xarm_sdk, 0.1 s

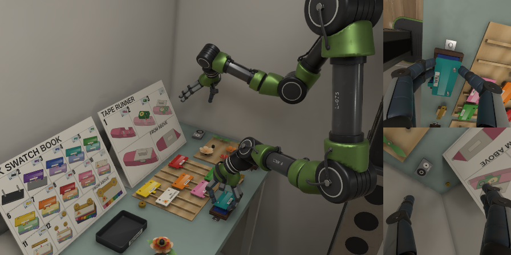R 617 -268 1032, 43 -4 -90, 53 82 22, 126, tips 0 -75 146, 12 74 147, -12 74 147. L 308 119 865, 0 0 -100, 100 10 0, 42, tips 0 29 145, 12 -28 146, -12 -31 146. Base. Camera -7 1119 1675, 37 -81 -46, -88 -46 9
right.set_servo_cartesian([616.6, -268.0, 1031.8, 166.5, 22.1, 142.2])
right.set_gripper_position(850)
right.move_thumb(0.0, -74.9, 145.6)
right.move_index(11.5, 73.7, 146.7)
right.move_middle(-11.5, 73.7, 146.7)
left.set_servo_cartesian([307.8, 118.5, 865.2, -179.9, 0.0, 95.6])
left.set_gripper_position(280)
left.move_thumb(0.0, 29.2, 145.0)
left.move_index(11.5, -28.3, 146.1)
left.move_middle(-11.5, -30.6, 146.2)
base.move(0.0, 0.0, 0.0)

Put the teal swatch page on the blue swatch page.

right.set_servo_cartesian([616.5, -268.1, 1031.9, 166.5, 22.1, 142.2])
right.move_thumb(0.0, -74.8, 145.6)
right.move_index(11.5, 73.6, 146.8)
right.move_middle(-11.5, 73.6, 146.8)
left.set_servo_cartesian([307.8, 118.1, 854.8, -179.9, 0.0, 95.6])
left.set_gripper_position(181)
left.move_thumb(0.0, 18.3, 142.4)
left.move_index(11.5, -20.3, 144.3)
left.move_middle(-11.5, -22.3, 144.5)
base.move(-0.1, 0.2, 0.0)
